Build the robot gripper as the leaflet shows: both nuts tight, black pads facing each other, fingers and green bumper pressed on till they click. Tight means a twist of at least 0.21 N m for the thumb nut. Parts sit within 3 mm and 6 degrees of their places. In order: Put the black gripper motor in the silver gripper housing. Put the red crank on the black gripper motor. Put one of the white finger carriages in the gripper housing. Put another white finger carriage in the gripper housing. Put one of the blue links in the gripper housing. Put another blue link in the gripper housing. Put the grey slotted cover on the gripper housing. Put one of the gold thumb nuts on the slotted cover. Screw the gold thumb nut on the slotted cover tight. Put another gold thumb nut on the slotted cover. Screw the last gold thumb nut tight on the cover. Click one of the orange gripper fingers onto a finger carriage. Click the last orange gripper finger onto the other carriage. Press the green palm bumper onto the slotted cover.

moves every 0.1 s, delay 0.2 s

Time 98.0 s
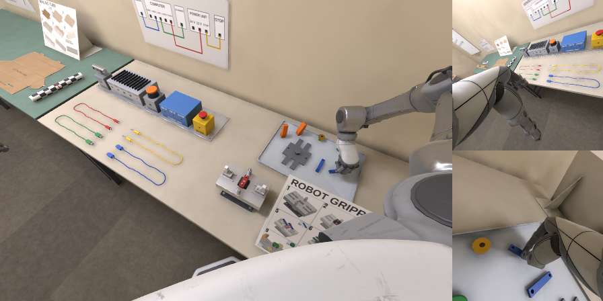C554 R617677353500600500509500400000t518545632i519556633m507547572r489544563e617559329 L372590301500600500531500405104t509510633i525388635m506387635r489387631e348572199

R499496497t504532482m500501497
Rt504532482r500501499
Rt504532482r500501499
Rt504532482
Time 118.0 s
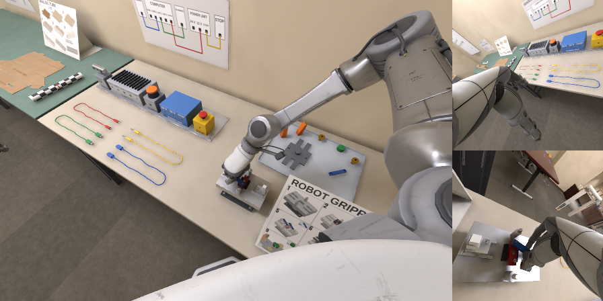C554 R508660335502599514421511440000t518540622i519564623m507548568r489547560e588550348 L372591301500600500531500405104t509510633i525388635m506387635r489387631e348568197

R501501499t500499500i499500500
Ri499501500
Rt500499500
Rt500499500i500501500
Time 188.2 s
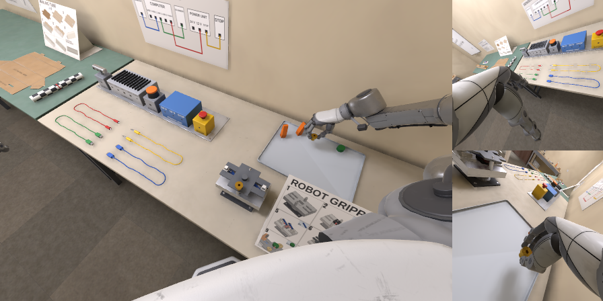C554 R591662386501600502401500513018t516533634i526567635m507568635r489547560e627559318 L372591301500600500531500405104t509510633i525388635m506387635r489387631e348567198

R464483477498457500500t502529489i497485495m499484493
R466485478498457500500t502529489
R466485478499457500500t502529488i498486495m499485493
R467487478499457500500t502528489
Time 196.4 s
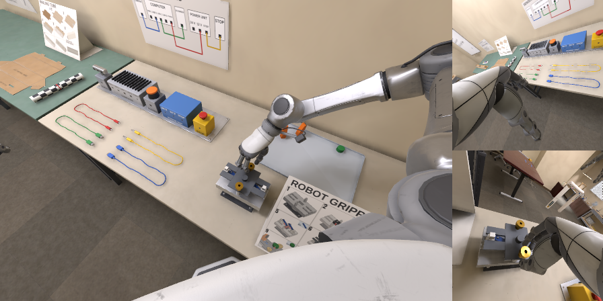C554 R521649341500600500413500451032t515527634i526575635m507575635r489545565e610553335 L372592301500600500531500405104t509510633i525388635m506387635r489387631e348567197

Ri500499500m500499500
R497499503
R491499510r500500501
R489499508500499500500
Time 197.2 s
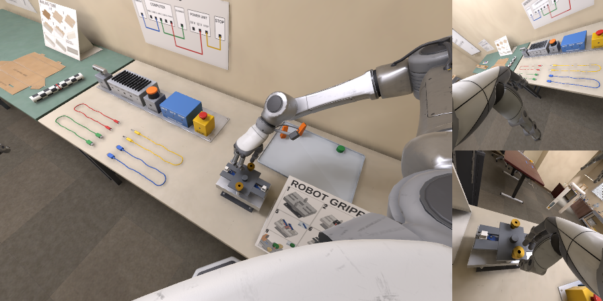C554 R517649342500600500415500448033t514525634i526574635m507574635r489543571e607553337 L372592301500600500531500405104t509510633i525388635m506387635r489387631e348567196

R521499485499496500500t501506499
R518499499500497500500t501507499
R511500512500497500500t500502500
R501500520499496500500
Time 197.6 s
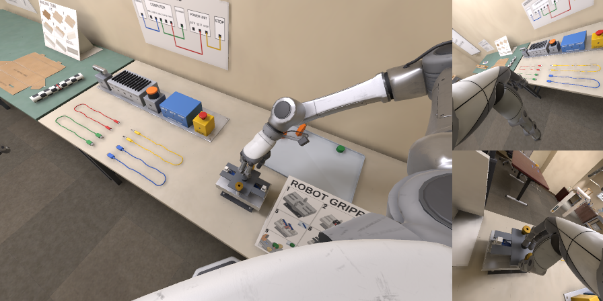C554 R524649337500600501417500444031t515527634i526574635m507574635r489543571e611552334 L372591301500600500531500405104t509510633i525388635m506387635r489387631e348567197

R490500525500496500500t500499500
R483501521501497500500t500499500m499493499
R480500513501497500500m499492498
R484500499500496500500i498493499m500498499
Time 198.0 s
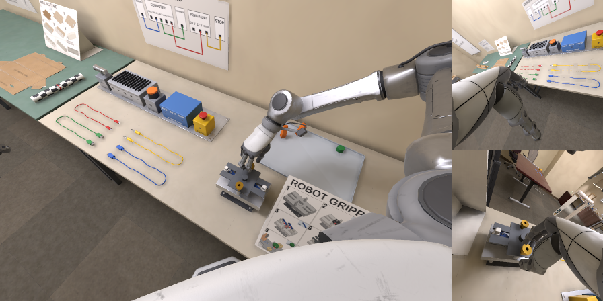C554 R521649345500600500421500439034t515527634i527580636m507575635r489543571e607555338 L372592301500600500531500405104t509510633i525388635m506387635r489387631e348567197

R491499486500496500500m500501500
R502499477501496500500i500499500
R513498475501497500500
R521499481500496500500i500501500
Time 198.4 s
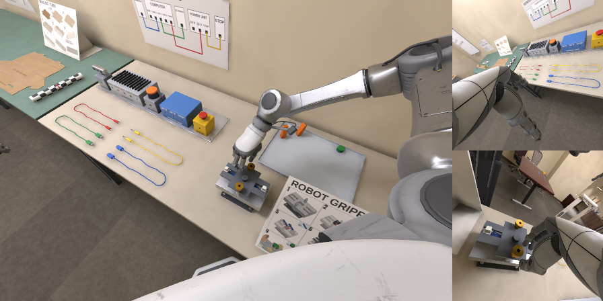C554 R517649341500600500424500434032t515526634i525573635m507574635r489543571e604555339 L372592301500600500531500405104t509510633i525388635m506387635r489387631e348567196

R523500489499496500500t501507499
R517500502499496500500t501506499
R509500514500497500500t500502500
R497500521500496500500
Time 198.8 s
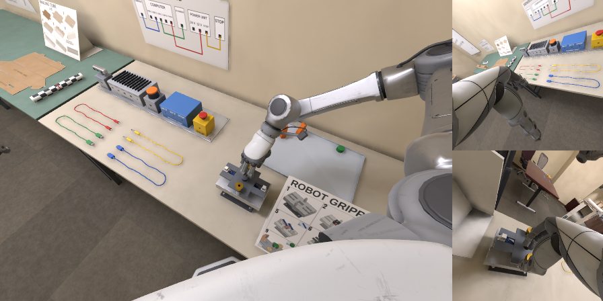C554 R525649337500600500428500430031t515527634i525574635m507574635r489543571e609554336 L372591301500600500531500405104t509510633i525388635m506387635r489387631e348567197

R486500522500496500500t500499500
R479500518500497499500t500499500m499493499
R478500509501497499500m500492499
R484500496501497500500i499493499m500498499
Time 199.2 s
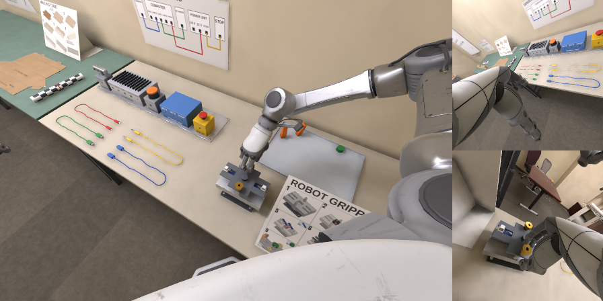C554 R521649345500600499432499426035t515527634i527580636m507576635r489543571e603556340 L372592301500600500531500405104t509510633i525388635m506387635r489387631e348567197

R494499484501496500500m500501500
R506499478500496500500i500499500m500501500
R517499478500496500500
R523499485500497500500e514493492
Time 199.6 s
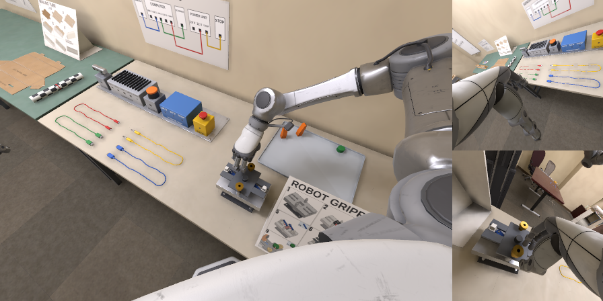C554 R517649340500600500437501423032t515526634i525573635m507574635r489543571e601556341 L372592301500600500531500405104t509510633i525388635m506387635r489387631e348567196

R524500493500496500500t501507499i500501500
R517500505500496500500t501506499
R506500515499496500500t500502500
R494500520499496500500
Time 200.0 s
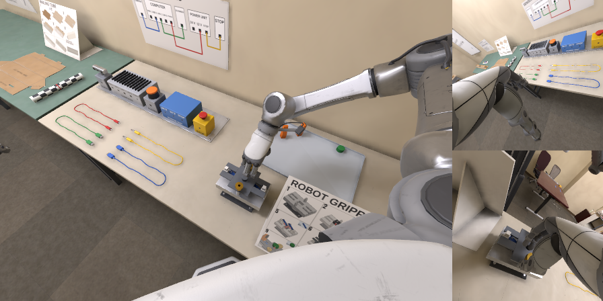C554 R526649338500600501441501419031t515527634i525574635m507574635r489543571e605554338 L372591301500600500531500405104t509510633i525388635m506387635r489387631e348567197

R482500519500496500500t500499501
R476500514501497500500t500499500
R476499505501497500500i499497500m499492498
R485499494501497500500i499493500
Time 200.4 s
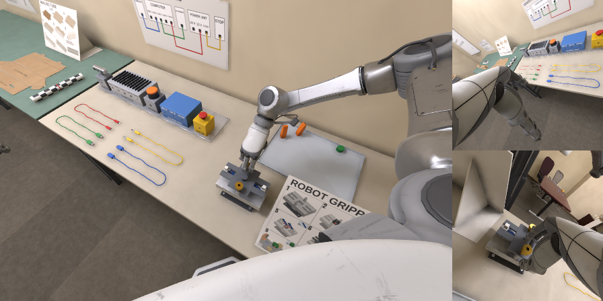C554 R520649345500600499446499416034t515527634i527580636m507576636r489543571e599556343 L372592301500600500531500405104t509510633i525388635m506387635r489387631e348567197

R496499484501497500500m500500501
R510499479501496500500i500499499m500501500
R521499480500496500500i500501499m500501500
R525500488499496500500i500501500
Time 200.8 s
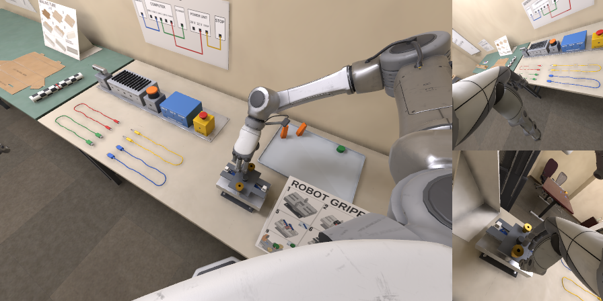C554 R518649340500600501450501413031t515526634i526573636m507574636r489543571e597556343 L372592301500600500531500405104t509510633i525388635m506387635r489387631e349567196

R525500497499496500500t501507499
R515500508500496500500
R503500516500497500500t500502500
R490500518500497500500
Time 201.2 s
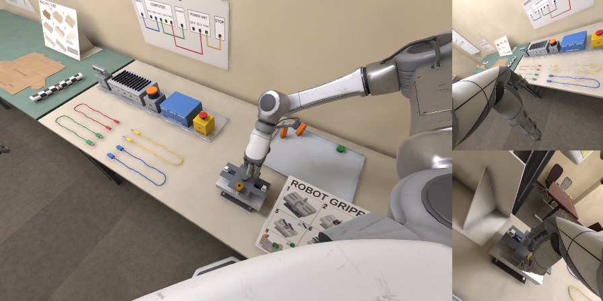C554 R526649339500600501456500410031t515527634i526574636m507574635r489543571e602555341 L372591301500600500531500405104t509510633i525388635m506387635r489387631e348567197

R479499516500496500500t500499500
R475499510501496500500t500499500m499494499
R476500501501497500500m499492498
R486500491501497500500i498493499m500498500
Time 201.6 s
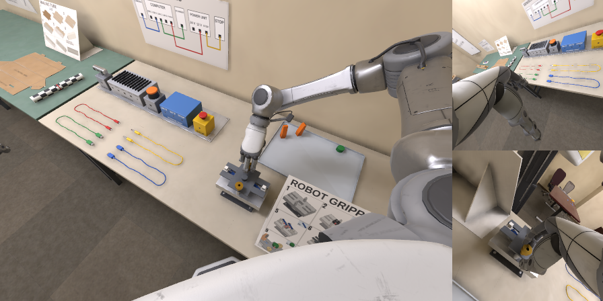C554 R520649345500600500461500408034t515527634i527580636m507576635r489543571e595557345 L372591301500600500531500405104t509510633i525388635m506387635r489387631e348567197

R498499483500496500500i499496499
R512499481500496500500i500499499
R524499485500496500500i500501500m500501500e514492494
R528499493500496500500
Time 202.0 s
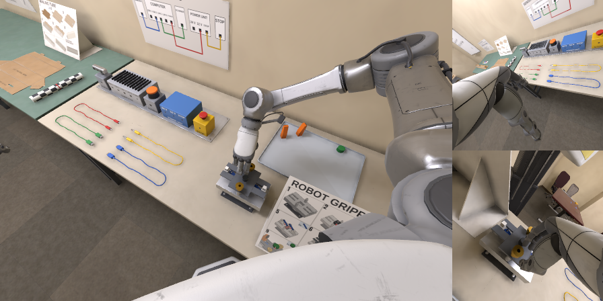C554 R518649339500600500466500406031t514526634i525573635m507574635r489543571e594557345 L372592301500600500531500405104t509510633i525388635m506387635r489387631e349567196

R525500501500496500500t501507500
R514500510500497500500t501506500
R501500517500497500500t500502500
R487500516500496499500t500499500
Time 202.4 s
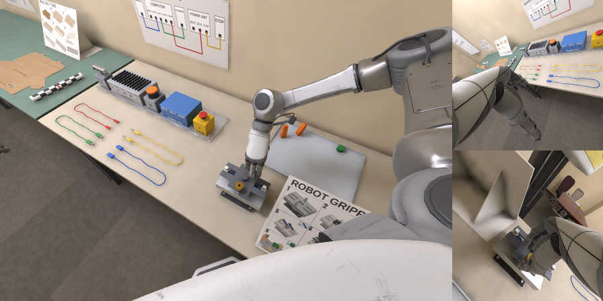C554 R526649340499600501471500404031t515528634i525574635m507575635r489543571e598554343 L372591301500600500531500405104t509510633i525388635m506387635r489387631e348567197

R476499512500496499500t500499500
R473499505500496500500m499493499
R476500496501497500500m499491498
R487500488501497500500i499493499m500497499
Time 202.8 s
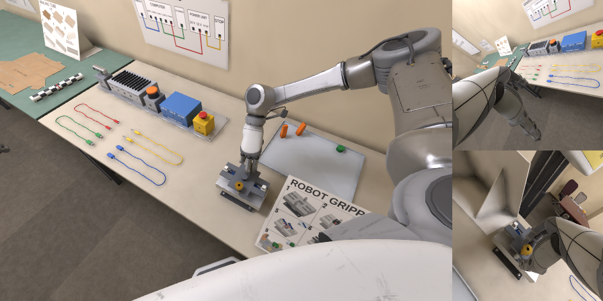C554 R519649344500600499477499403035t515527634i527580636m507576636r489543571e590556347 L372591301500600500531500405104t509510633i525388635m506387635r489387631e348566197

R501499483500496500500m500501500
R516499484500496501500i500499500
R526499488500496501500
R528500497500497500500i500501500
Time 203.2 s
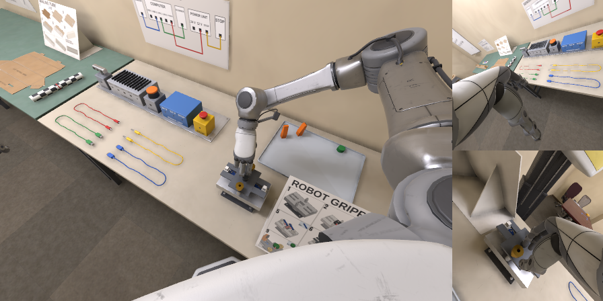C554 R518649339500600500482500402032t515526635i526573635m507574635r489543571e590556347 L372591301500600500531500405104t509510633i525388635m506387635r489387631e349566196

R524500505500497500500t501507499
R512500512500496500500t501506499
R498500516500496499500t500501500
R485500514500496499500
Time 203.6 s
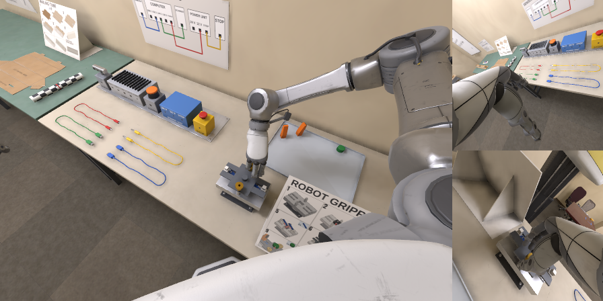C554 R526649341499600501488500401031t515527634i526574635m507575635r489543571e594555345 L372591301500600500531500405104t509510633i525388635m506387635r489387631e348567197

R475499508500496500500m500499500
R473499500501497500500m499493499
R477500492501497500500m499491498
R494500490501496500500i498493499m500497499
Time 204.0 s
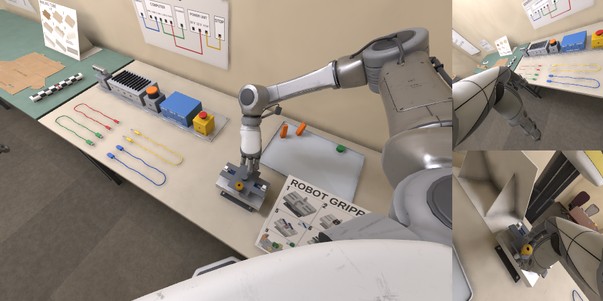C554 R519649344500600500494500400035t515527634i527580636m507576636r489543571e585557349 L372591301500600500531500405104t509510633i525388635m506387635r489387631e348566197

R514499494500496500500m500501500
R520499497i500499500
R513499498500499501500
hold
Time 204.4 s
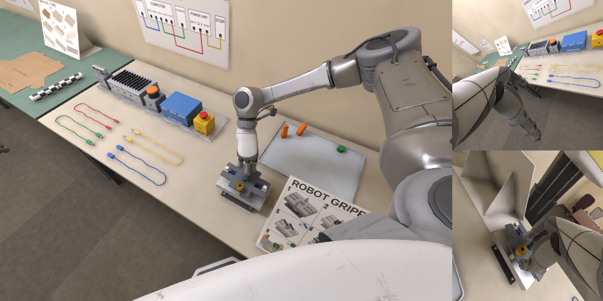C554 R521649341500600500498500400031t515527635i525574635m507574635r489543571e587556348 L372591301500600500531500405104t509510633i525388635m506387635r489387631e349567197

hold
hold
hold
hold
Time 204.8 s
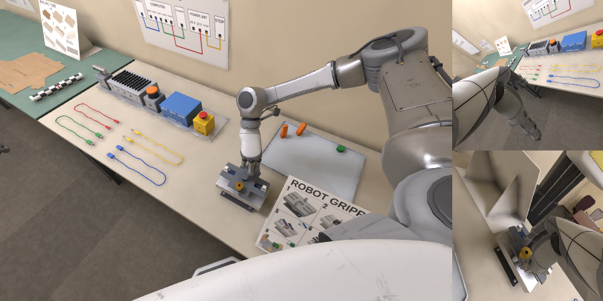C554 R521649341500600500499500400031t515527634i526574635m506574635r489543571e588556348 L372591301500600500531500405104t509510633i525388635m506387635r489387631e348567197

R500500498e495498502
R500500499
hold
hold
